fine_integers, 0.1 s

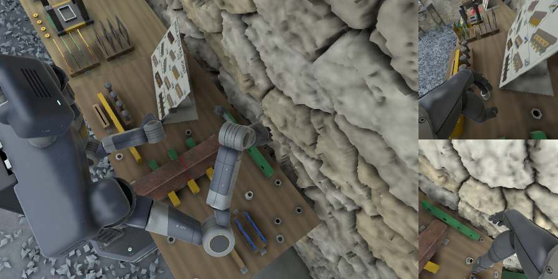R 552 -234 387, 0 0 -100, 100 0 0, 96, tips 15 -12 123, 21 106 124, 4 106 125, -13 107 122, -28 104 102. L 368 98 137, 33 -4 -94, 16 -98 10, 38, tips 15 -21 124, 23 -73 125, 6 -73 125, -10 -40 66, -22 -39 59. Base. Camera 168 -444 1286, 27 30 -91, 82 -56 7
55183,-23361,38661,-22189,-22196,13,9600,1492,-1203,12306,2112,10564,12424,394,10632,12533,-1256,10667,12163,-2815,10435,10223,36845,9839,13704,30160,2710,5138,3780,1483,-2052,12421,2326,-7323,12489,616,-7342,12506,-980,-3998,6608,-2157,-3922,5936,0,0,0

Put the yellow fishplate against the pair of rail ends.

55188,-23376,38691,-22187,-22191,14,9600,1492,-1200,12307,2112,10562,12425,393,10631,12533,-1256,10666,12164,-2815,10434,10224,34463,11907,13164,30103,6065,4898,3774,1495,-2042,12423,2324,-7328,12486,614,-7346,12502,-983,-3998,6619,-2131,-3936,5945,-14,0,1
